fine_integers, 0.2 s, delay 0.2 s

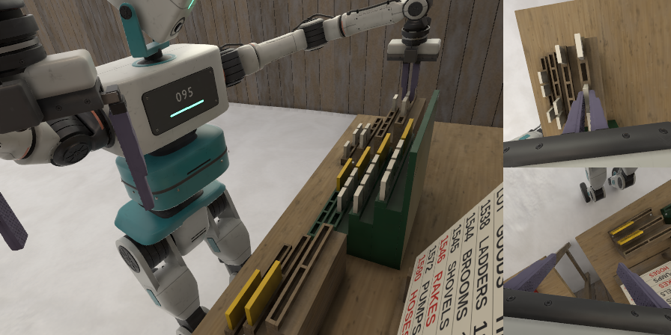R 390 -352 401, 0 0 -100, 52 86 0, 128. L 452 596 214, -2 10 -99, 99 14 0, 10. Base. Camera 740 -437 612, -59 62 -52, 77 63 -13
39014,-35189,40088,8428,30249,61,12800,45243,59643,21371,-20059,-23097,-1011,970,0,0,0

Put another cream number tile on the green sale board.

39016,-35191,40089,8428,30249,62,12800,45244,59642,22171,-20051,-23110,-1038,0,-2,0,0
